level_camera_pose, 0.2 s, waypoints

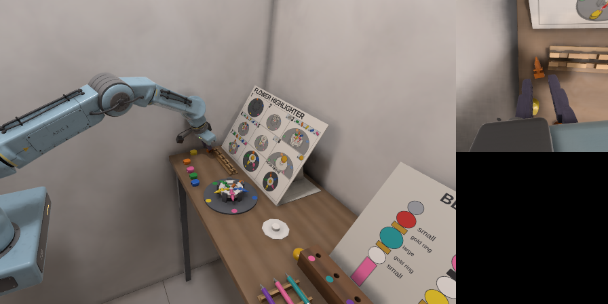R -78 559 1004, 22 94 26, 63 7 -77, 23. Base. Camera 596, 2 51 86, 100 -3 0
R480640501522594526563507423023 B500500500

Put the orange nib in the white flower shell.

R481641501523594526563506422023
